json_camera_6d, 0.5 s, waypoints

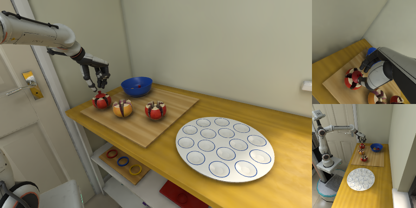R -307 -93 863, 9 87 48, 40 -47 79, 26, tips 21 43 176, 34 90 178, 9 90 178, -14 57 94, -30 55 85. Base. Camera 452, -9 -87 -48
{"arm": {"position": [-0.307, -0.093, 0.863], "rotation": [-0.914, -0.120, 0.388, 0.397, -0.470, 0.789], "gripper": 0.026, "thumb": [0.021, 0.043, 0.176], "index": [0.034, 0.090, 0.178], "middle": [0.009, 0.090, 0.178], "ring": [-0.014, 0.057, 0.094], "little": [-0.030, 0.055, 0.085]}, "base": [0.000, 0.000, 0.000]}

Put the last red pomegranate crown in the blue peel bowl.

{"arm": {"position": [-0.306, -0.073, 0.874], "rotation": [-0.914, -0.121, 0.388, 0.397, -0.471, 0.788], "gripper": 0.012, "thumb": [0.021, 0.050, 0.176], "index": [0.034, 0.083, 0.178], "middle": [0.009, 0.083, 0.178], "ring": [-0.014, 0.058, 0.093], "little": [-0.030, 0.055, 0.084]}, "base": [0.000, 0.000, 0.000]}
